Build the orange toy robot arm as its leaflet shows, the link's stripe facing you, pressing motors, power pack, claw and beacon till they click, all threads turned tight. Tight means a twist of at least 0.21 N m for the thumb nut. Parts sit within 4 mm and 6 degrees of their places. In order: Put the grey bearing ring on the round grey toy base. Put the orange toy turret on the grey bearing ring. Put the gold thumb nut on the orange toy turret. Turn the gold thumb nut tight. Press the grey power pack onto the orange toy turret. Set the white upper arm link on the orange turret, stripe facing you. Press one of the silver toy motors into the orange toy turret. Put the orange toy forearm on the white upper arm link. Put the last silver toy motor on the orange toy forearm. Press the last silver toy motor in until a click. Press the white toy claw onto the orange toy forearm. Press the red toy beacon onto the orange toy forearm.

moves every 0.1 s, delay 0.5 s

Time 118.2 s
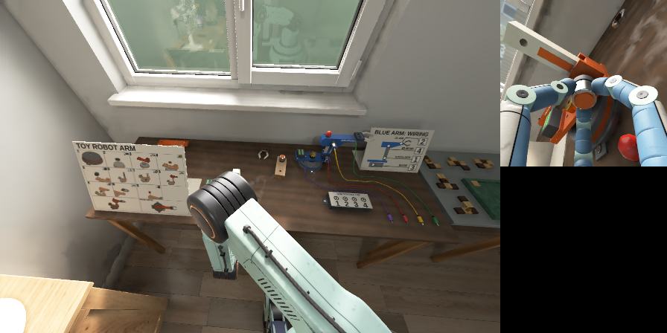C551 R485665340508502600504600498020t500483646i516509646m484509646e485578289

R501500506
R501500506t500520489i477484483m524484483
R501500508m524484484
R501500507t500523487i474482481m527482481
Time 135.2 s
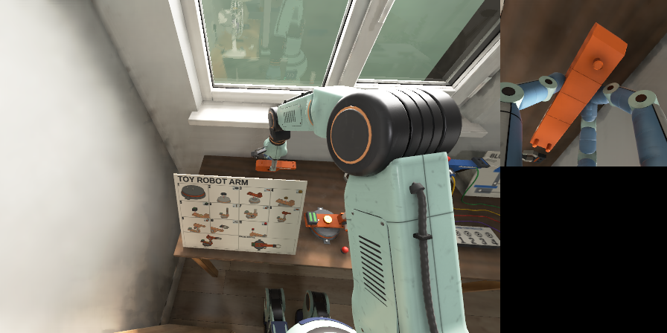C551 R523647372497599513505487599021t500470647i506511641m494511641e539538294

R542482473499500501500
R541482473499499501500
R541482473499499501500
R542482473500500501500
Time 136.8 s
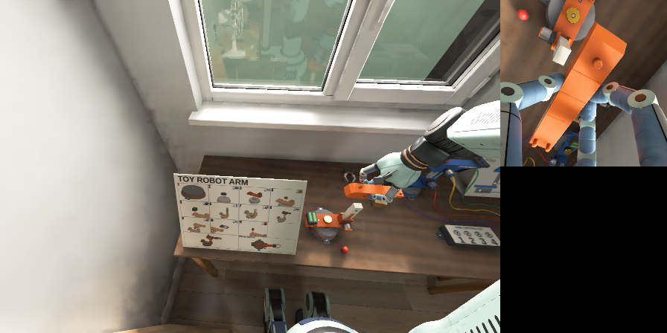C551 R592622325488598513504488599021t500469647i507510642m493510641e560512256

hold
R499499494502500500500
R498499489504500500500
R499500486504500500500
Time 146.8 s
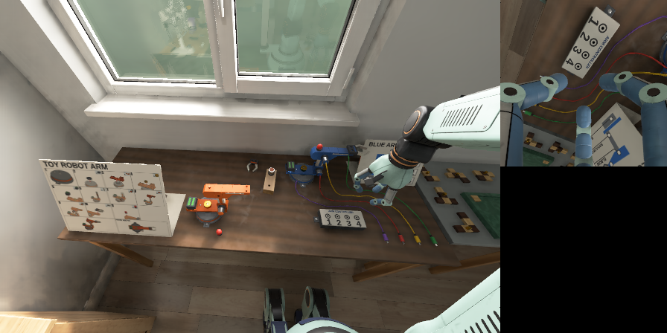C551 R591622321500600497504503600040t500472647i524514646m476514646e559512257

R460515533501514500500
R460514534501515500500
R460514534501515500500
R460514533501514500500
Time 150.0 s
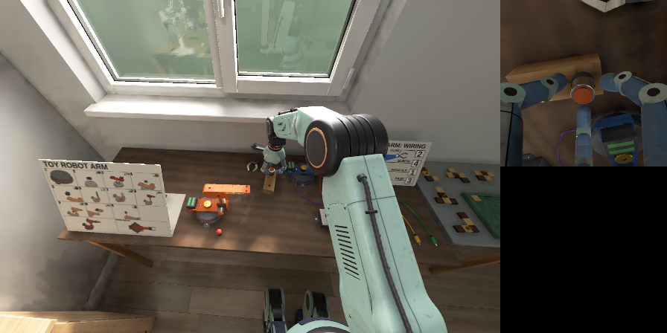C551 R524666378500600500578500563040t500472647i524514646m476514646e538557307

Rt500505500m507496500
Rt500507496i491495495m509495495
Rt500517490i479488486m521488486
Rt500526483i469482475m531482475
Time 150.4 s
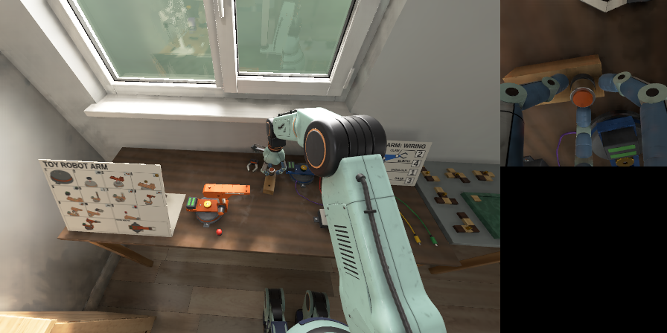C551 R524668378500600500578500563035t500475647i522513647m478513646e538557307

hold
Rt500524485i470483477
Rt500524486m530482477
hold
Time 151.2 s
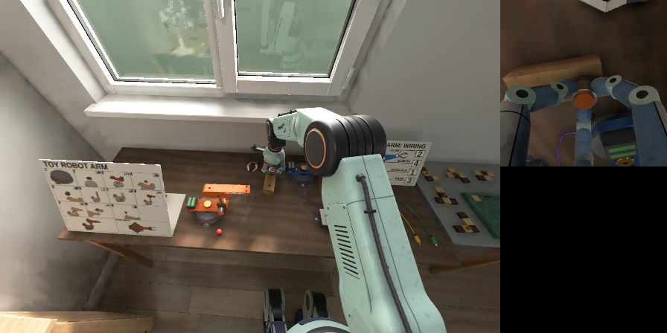C551 R524668378500600500578500563020t500483645i515509646m484509646e538557307

R501457499508503504500
R501454499511505506500
R500453498513507508500
R499456497514507508500
R497459497515507508500
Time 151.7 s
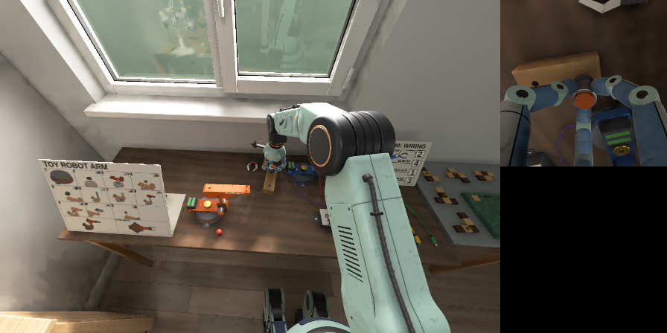C551 R523660378499600501578500563020t500483645i515509646m484509646e538554305

R490462494515506509500
R483467490515505509500
R474474487515505509500
R465481484514505510500
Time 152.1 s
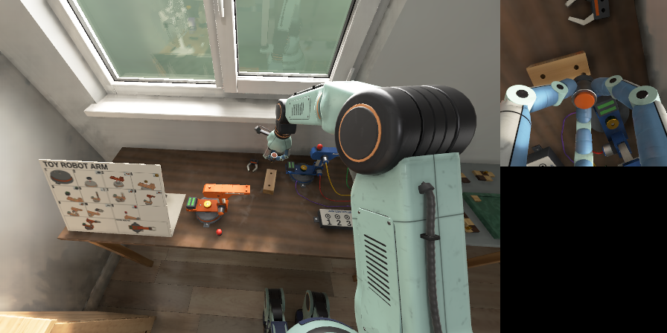C551 R523640378490598520583497555020t500483645i515509646m484509646e542537293

R458490480514505510500
R455496477514505510500
R460499475512504509500
R468500476509504506500
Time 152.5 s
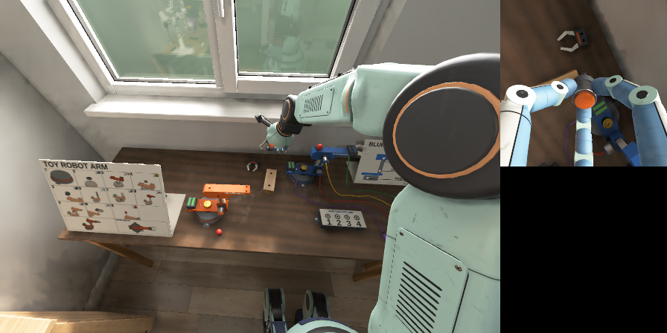C551 R517624375481588543588496547020t500483645i515509646m484509646e544523278

R469500475509505505500
R469500468511505504500
R469500459512505503500
R473501453513505502500
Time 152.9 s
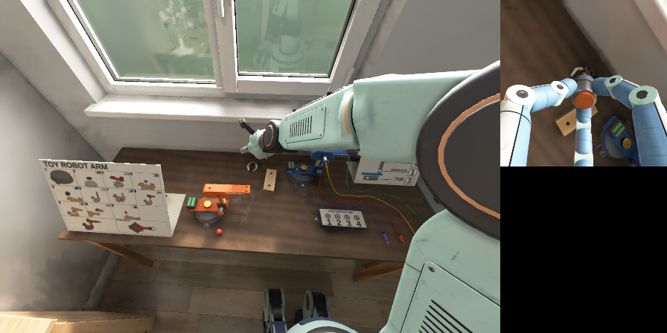C551 R500620367473573562592500539020t500483645i515509646m484509646e542517268

R479502451513505500500
R482502449513504497500
R483502448514502495500
R483502448515501493500
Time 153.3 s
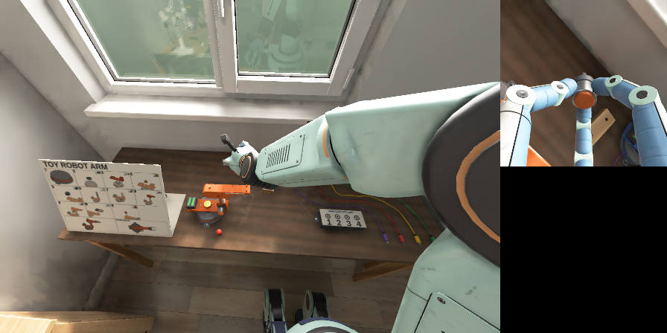C551 R486620354474561575595501532020t500483645i515509646m484509646e538515263

R483503450515499492500
R484509454514498490500
R487516460513498488500
R490527473512500487500
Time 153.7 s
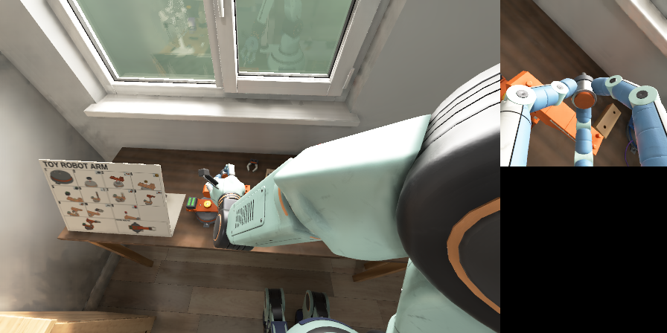C551 R478620332480545587596493525020t500483645i515509646m484509646e530515259

R493537485512502486500t500523487i470484477m530482476
R496542497512505487500
R498542505511508490500
R499532515510510495500
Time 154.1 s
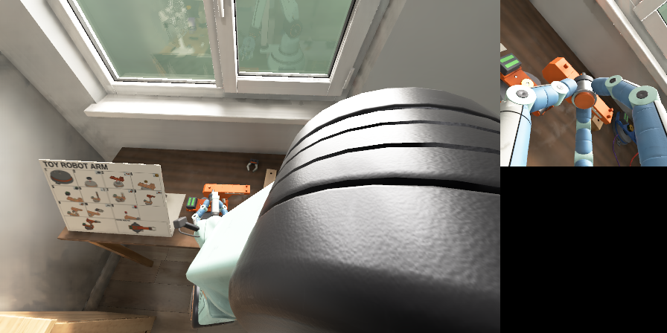C551 R471622311484528595593474524020t500483645i515509646m484509646e512520256

R500519521509510499500
R501509517506507501500
R501503510503504502500
hold
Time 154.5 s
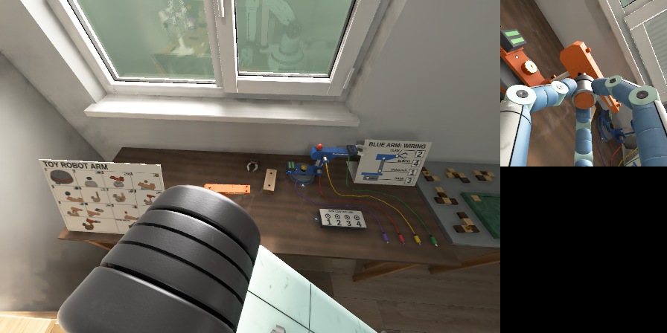C551 R469637306493512599587452512020t500483645i515509645m484509646e485540256

hold
hold
hold
R502497508497500498500
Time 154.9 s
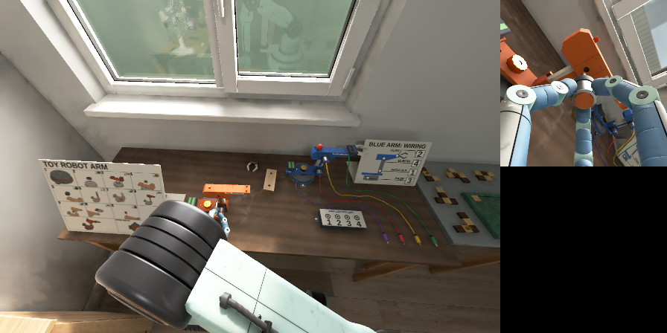C551 R469644313505501600587450496020t500483645i515509645m483509646e476557262

R504494514494500496500
R504496513495500497500
R502499508
R499500505
R500500505
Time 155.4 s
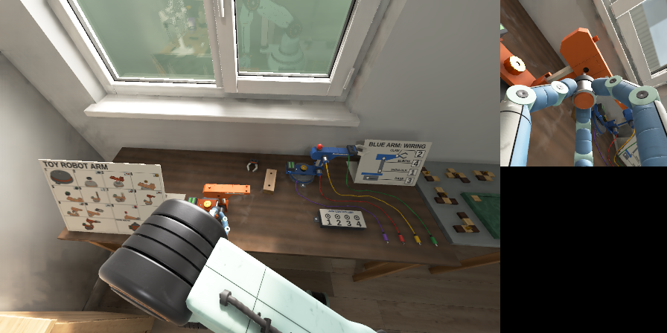C551 R469644314506501600587450495020t500483645i515509645m483509646e476558262

R501500505
R501500505
hold
hold
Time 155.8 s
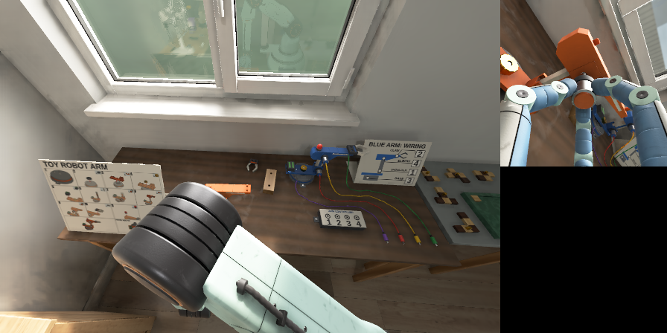C551 R471643319506507600585447498020t500483645i515509645m483509646e480553265

hold
R500501504
R500501509
R500500510
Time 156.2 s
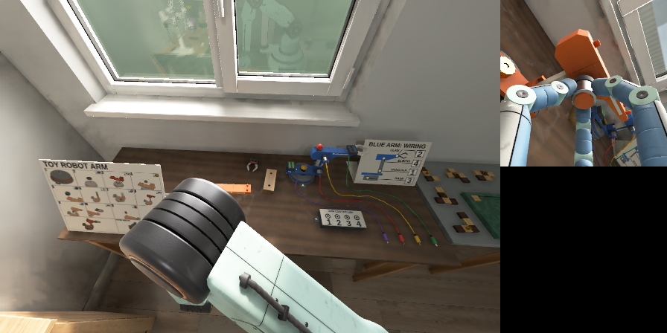C551 R471643321506507600585447498020t500483645i515509645m483509646e481553267

R501500509
R500500506
R500500504
hold
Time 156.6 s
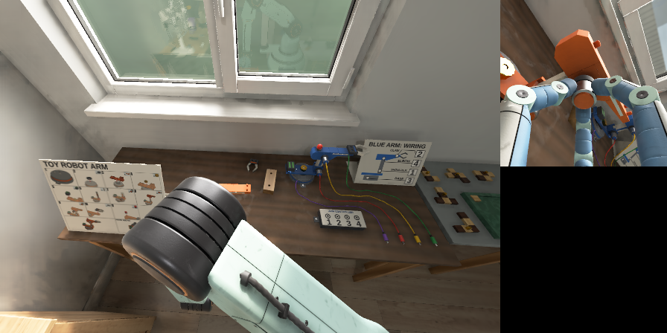C551 R471643322506506600585447498020t500483645i515509645m483509646e481553268

hold
R500500501t500518491i477487485m525486483
R500500500t500506498i491495496m509495496
Rt500499500i501500500m499500500
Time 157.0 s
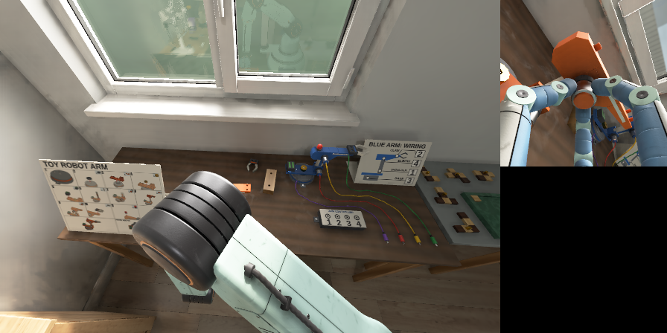C551 R471643325506506600585447498020t500483645i515509645m483509646e482553270

Rt500497500i502501500m498501500
Rt500496500i504502500m497502500
Rt500493500i506503500m495504500
Ri506503501
Rm498502500
R499500498
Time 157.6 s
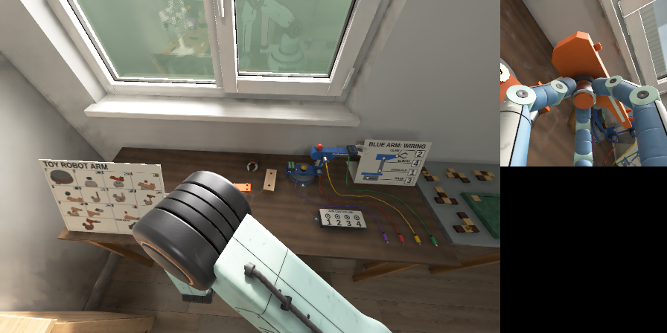C551 R471643325506507600585447498022t500481646i516510646m482510646e483553270

R499499488
R499497477t500493500i506503500m494503500
R497488469t500481500i516509500m484509500
R497478469t500471500i526515500m475515500
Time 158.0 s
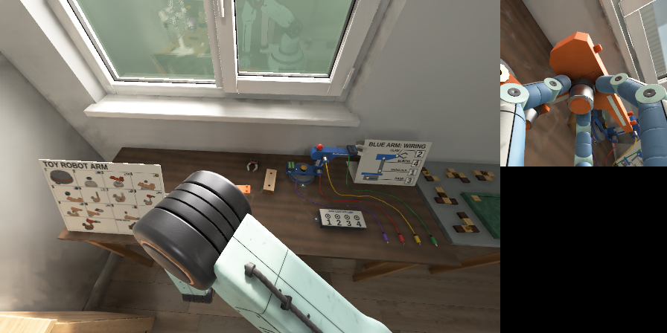C551 R471643325506507600585447498035t500475646i521512646m477513646e483553270

R498467480t500476500i522513500m478513500
R499460492t500486500
R500465498
R500474499
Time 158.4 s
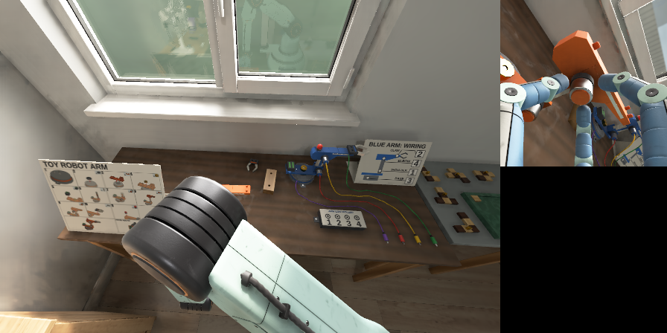C551 R470642320506507600585447498040t500472646i524514646m476514646e481553266

R499487500
R499496501
hold
hold
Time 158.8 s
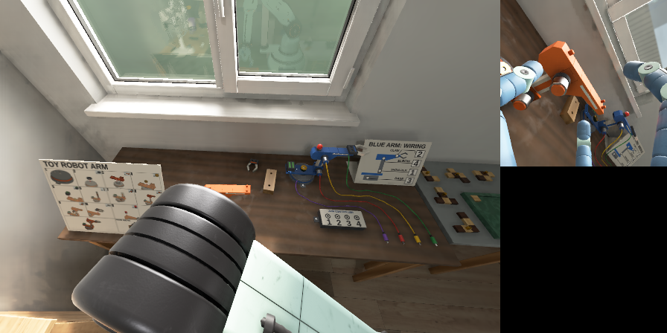C551 R469629311506507600585447498097t500443646i549528647m451528647e486540257

B500501500
B502505500
B505513500
B508520500
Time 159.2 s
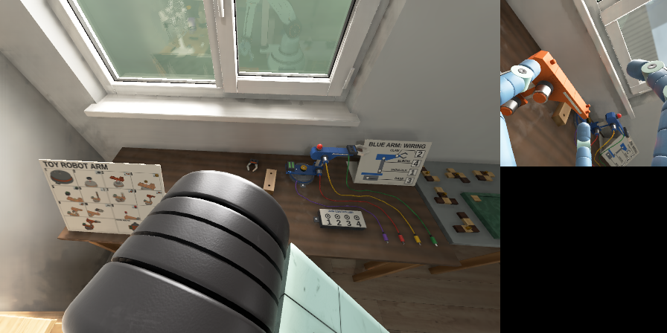C551 R469622311506507600585447498101t500441647i550529647m449529646e490535256

B509523500
B508520500
B505512500
hold
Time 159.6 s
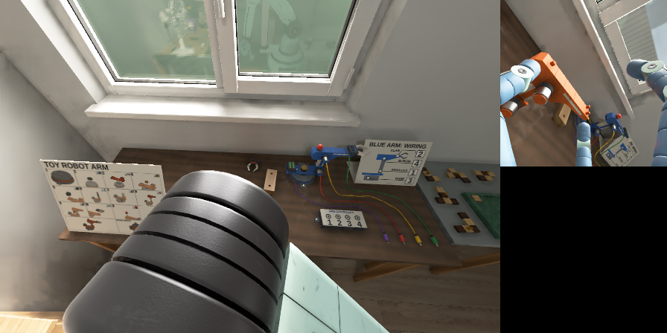C551 R469622311506506600585447498101t500441647i550529647m449529646e490535256

hold
hold
hold
hold
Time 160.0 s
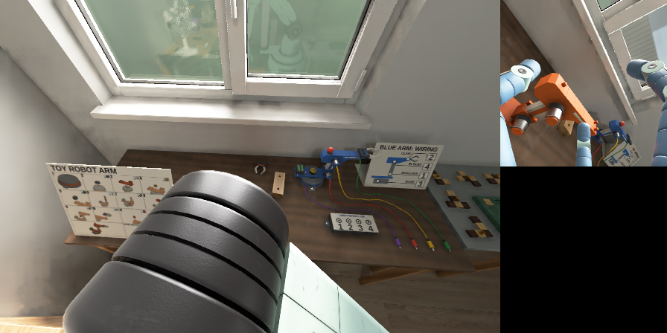C551 R470622311506507600585447498101t500441647i550529647m449529646e492535255

hold
R506499508497500502500
R511498516493499504500
R513496518489496505500
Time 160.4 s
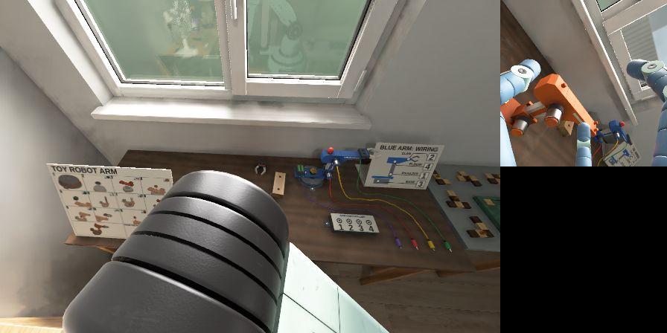C551 R469622311506506600585447498101t500441647i550529647m449529646e490535256

R511497514487492506500
R508497510486491506500
R507497508486491506500
R507498508486490505500
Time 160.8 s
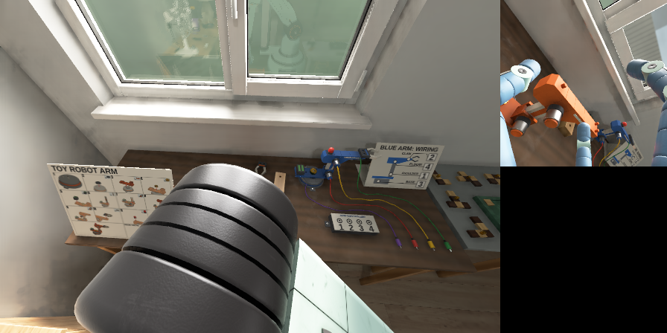C551 R471622314506510599586449500101t500441647i550529647m449529646e492534257

R506498508486489505500
R506498507486489505500
R506498507486489503500
R505498507486488501500
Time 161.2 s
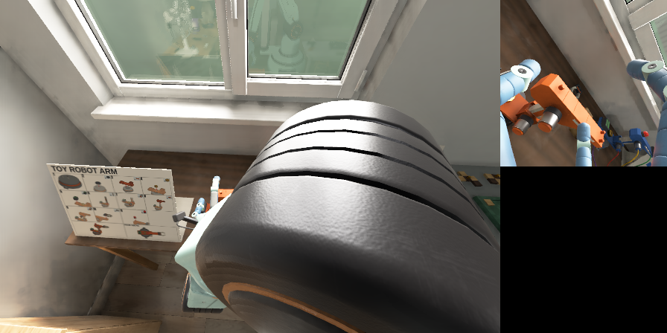C551 R475621319494529596589458518101t500441647i550529647m449529646e508523259

R505499507487488500500
R505500507487488498500
R505500507488487496500
R505501505489487494500
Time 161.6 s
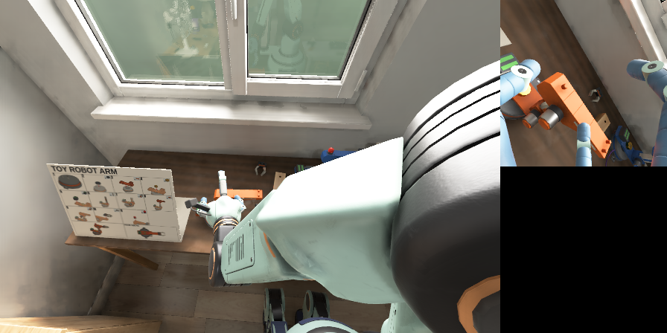C551 R477621322477547585587471540101t500441647i551529647m449529646e527515257

R504502505490487493500
R503502505490487491500
R502502505491487491500
R501502504491487490500
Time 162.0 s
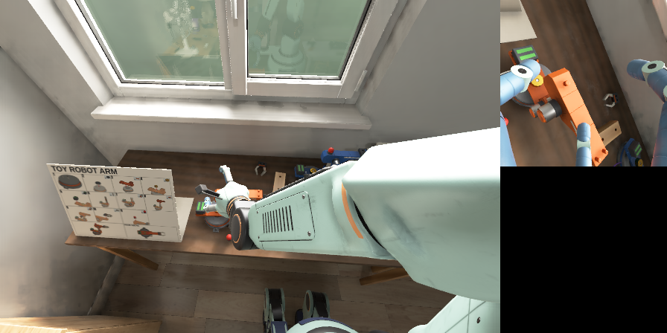C551 R479622325463563569578480560101t500441647i551529647m449529646e540511252

R502504504492488490500
R502504504493488489500
R501504503493489488500
R501503503494489488500
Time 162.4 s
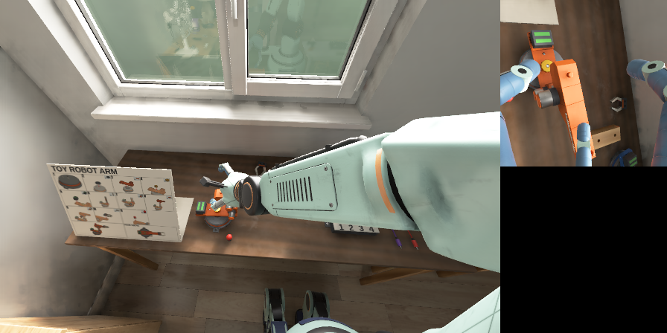C551 R480623326459576550562482577101t500441647i551529647m449529646e544510251

R500504503494489488500
R500504502494489487500
R500504502494489487500
R499504501495490487500
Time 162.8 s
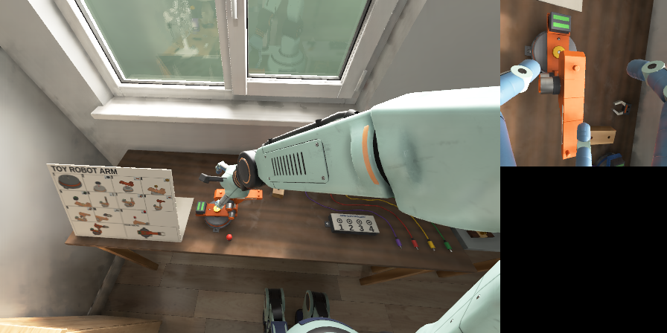C551 R481625327464587533543484589101t500441647i551529647m449529646e543511254

R499505501495490487500
R499505501496491487500
R499505501497492488500
R499503501498494491500
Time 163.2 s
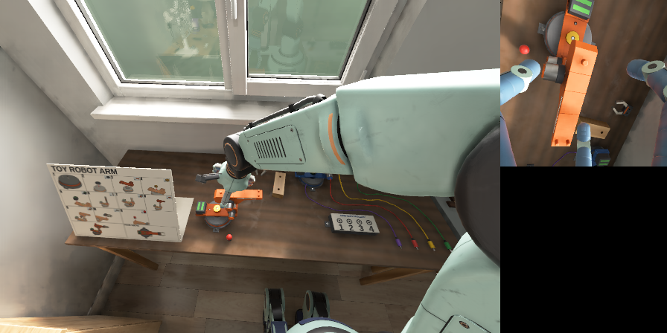C551 R481626328477595520524486596101t500441647i551529647m449529646e539514260

R499502501498497495500
R499501500499499498500
hold
hold
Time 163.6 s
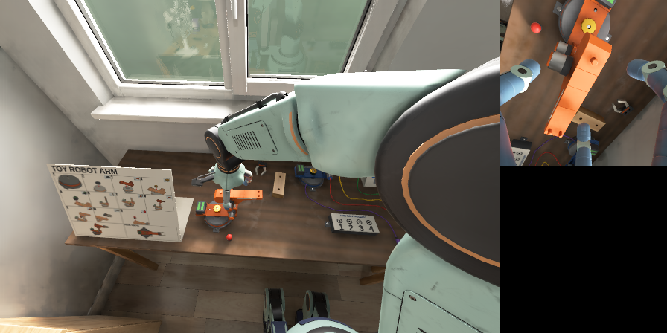C551 R482629328494599511507489599101t500441647i551529647m449529646e533517265

R499512499
R498524499501500500500
R498527500
R499522500
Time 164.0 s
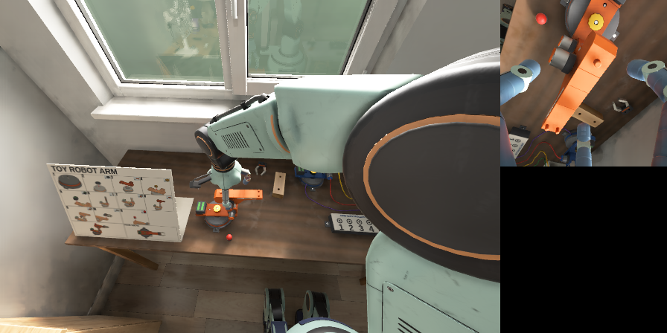C551 R481629328500600509502491600101t500441647i551529647m449529646e529520268

R500513499
R500503500
hold
R500500500t500509500i495497500m505497500
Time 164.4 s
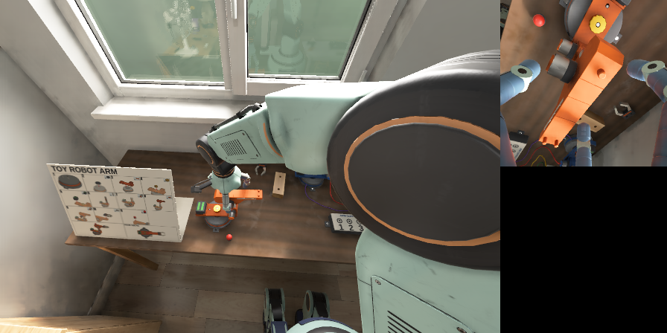C551 R481636328501600509502491600101t500441647i551529647m449529646e528521270

Rt500514500i490494500m511494500
Ri490494500m511494500
Rt500499500i497498500m503498500
Rt500508499i487492499m512492499
Rt500520496i474484494m525484494
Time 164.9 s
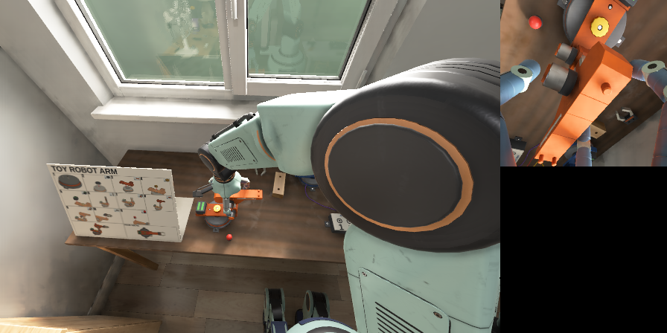C551 R481641328500600509502491600101t500441647i551529647m449529646e526523272

Rt500529493i468480489m532480489
Rt500527494i479482492m522483492
Rt500505501i511502502m489502502
Rt500506501i517500503m484503503
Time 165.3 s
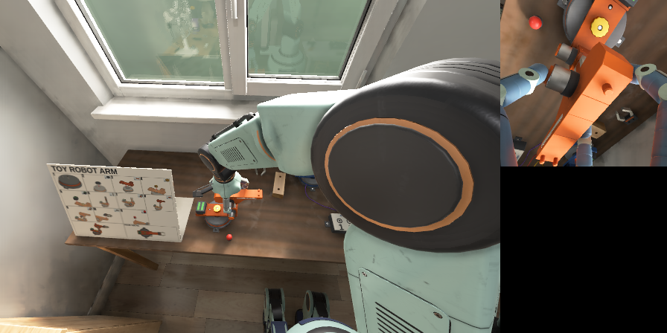C551 R481641328500600509502491600084t500450647i543526647m457526647e526523272

Rt500507500i518500502m483502502
Rt500508500i512499501m487499501
Rt500508499i508497499m491496500
Rt500508499i505495499m494494500
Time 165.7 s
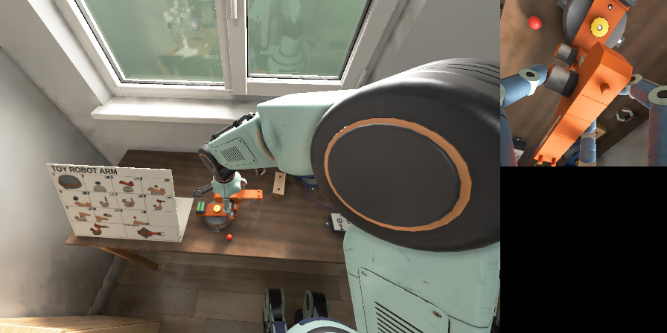C551 R481641328500600509502491600063t500451646i526523644m475523644e526523272

Rt500508499i502494499m497494499
Rt500509499m499493500
Rt500500499i509499499m492499499
Rt500495500i513501499m488501499
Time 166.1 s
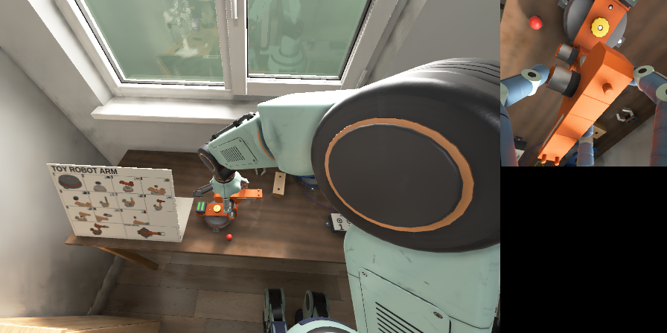C551 R481641328500600509502491600082t500452647i542526647m459527647e526523272

Rt500494500i512502500m488502499
Rt500494500i508502500m492502499
Rt500495500i499502500m501502500
Ri494502501m506502501
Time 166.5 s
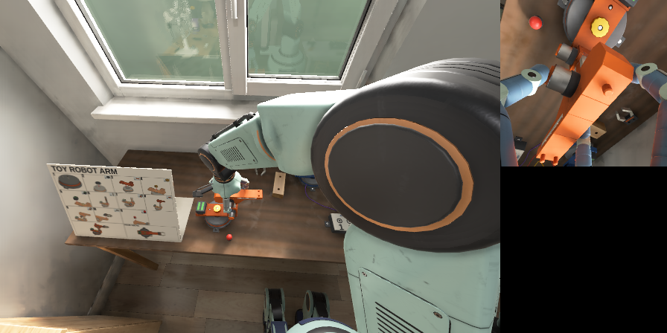C551 R481641328500600509502491600085t500451647i544526646m455526647e526523272

hold
Ri496500500
Rm502500500
hold
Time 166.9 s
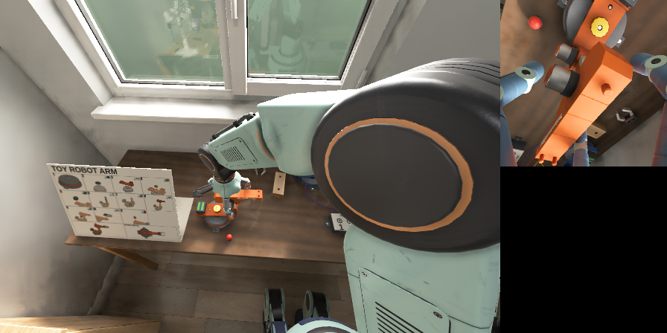C551 R481641328500600509502491600106t500444647i557527646m443527646e526523272

hold
R500488500
R500476500
R501469500
R502469503500499500500t500505500i494497500m505497500
R506474512500496499500t500511500i489494500m510494500
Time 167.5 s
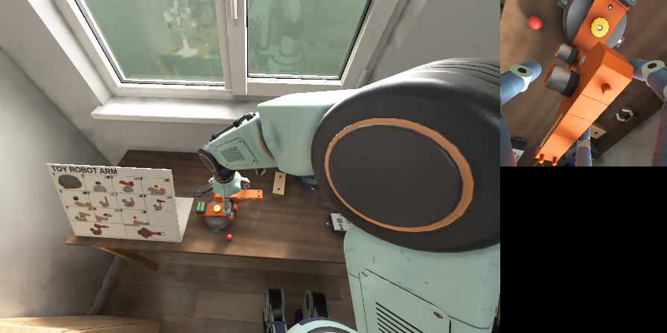C551 R481641328500600509502490600100t500442647i551529646m450529647e526523272

R511482522500492499500i489494500m510494500
R516494534500489498500t500507500i491495500m510495500
R520503542501486497500i495498500m504498500
R521509544501485497500t500504500i497498500m503498500
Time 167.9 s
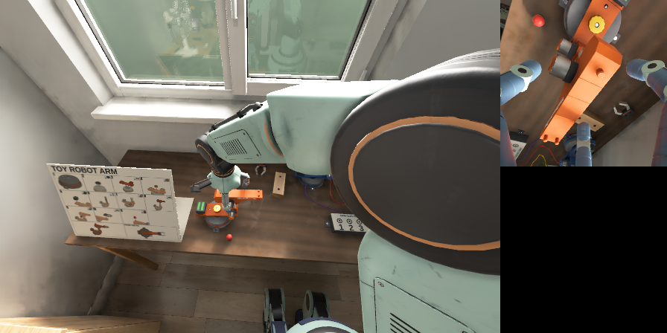C551 R481632328500600510502490600100t500442647i551529646m450529647e529520268

R522511544501484498500t500503499i496498499m504498499
R522514544501484498500t500511498i487492497m514492497
R521518543501485497500t500504499i496498499m505497499
R520523541501486497500t500499501i503502501m497502501
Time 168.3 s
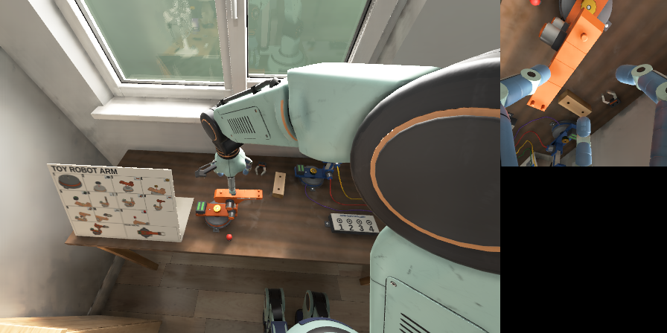C551 R484624335500600510493490599079t500452647i541523646m459524647e531520270

R519526539501487498500t500496501i507504502
R518529537502487498500
R517531537502487498500m498501500
R517533536501488498500
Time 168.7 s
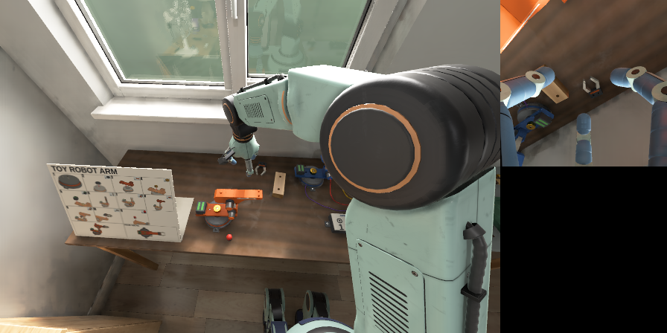C551 R495629357501599510467491594062t500459646i533519645m467519646e530528281

R517533535501489498500
R515535532501489498500
R513537529501490498500
R509535520501494499500
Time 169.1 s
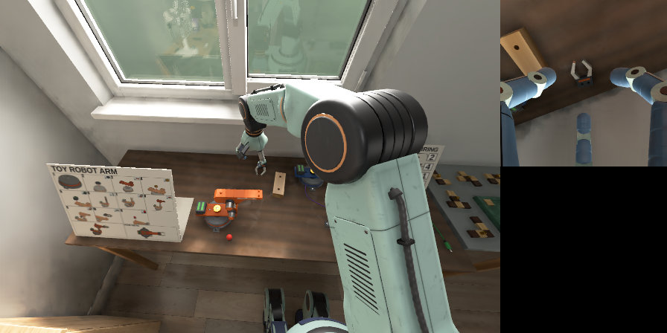C551 R503640374502599511448492585066t500458647i536520647m465521647e530540294

R505531512
R501518505502499500500
hold
hold
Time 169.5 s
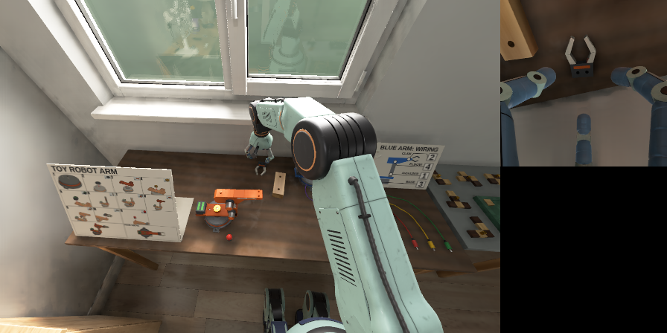C551 R511654389503599512433493574067t500458647i536521647m464521647e531557305

R499508501
R499516502
R500519502
R500519502
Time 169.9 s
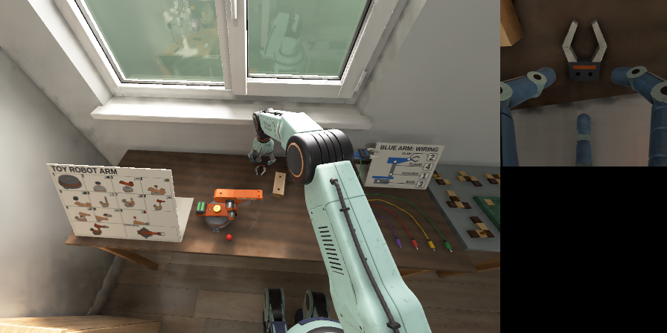C551 R514667395503599513429493570068t500458647i536521647m464521647e531568311

R500518503
R501516502
R501509501
hold
